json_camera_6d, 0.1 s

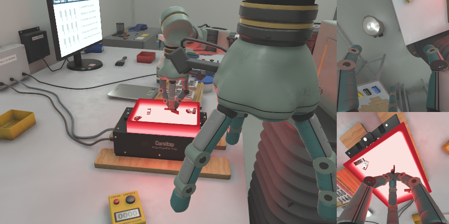R 13 -22 812, -3 90 44, -91 16 -37, 0, tips 0 -8 147, 6 5 147, -6 3 146. L 85 70 293, -2 89 45, 5 -45 89, 142, tips 0 82 147, 71 -41 147, -71 -41 147. Base. Camera 517, 2 -89 -45
{"right": {"position": [0.013, -0.022, 0.812], "rotation": [0.403, 0.417, -0.815, -0.915, 0.156, -0.373], "gripper": 0.000, "thumb": [0.000, -0.008, 0.147], "index": [0.006, 0.005, 0.147], "middle": [-0.006, 0.003, 0.146]}, "left": {"position": [0.085, 0.070, 0.293], "rotation": [-0.998, -0.043, 0.035, 0.051, -0.446, 0.894], "gripper": 0.142, "thumb": [0.000, 0.082, 0.147], "index": [0.071, -0.041, 0.147], "middle": [-0.071, -0.041, 0.147]}, "base": [0.000, 0.000, 0.000]}

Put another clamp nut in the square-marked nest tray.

{"right": {"position": [0.009, -0.047, 0.858], "rotation": [0.473, 0.403, -0.783, -0.880, 0.189, -0.435], "gripper": 0.000, "thumb": [0.000, 0.004, 0.140], "index": [-0.009, -0.005, 0.138], "middle": [0.008, -0.005, 0.137]}, "left": {"position": [0.085, 0.070, 0.293], "rotation": [-0.998, -0.043, 0.035, 0.051, -0.444, 0.894], "gripper": 0.142, "thumb": [0.000, 0.082, 0.147], "index": [0.071, -0.041, 0.147], "middle": [-0.071, -0.041, 0.147]}, "base": [0.000, 0.000, 0.000]}
